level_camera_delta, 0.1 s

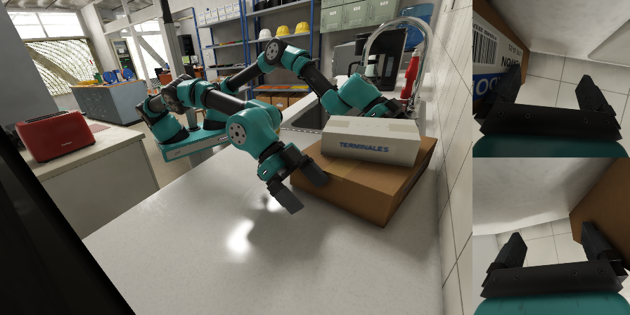R 112 286 356, 57 62 -54, 72 -5 69, 91. L 456 285 584, 46 60 -66, 80 4 60, 91. Camera 346, -6 46 88, 99 13 0

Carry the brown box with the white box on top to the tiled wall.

R506506504500500499503 L493505498499501501503
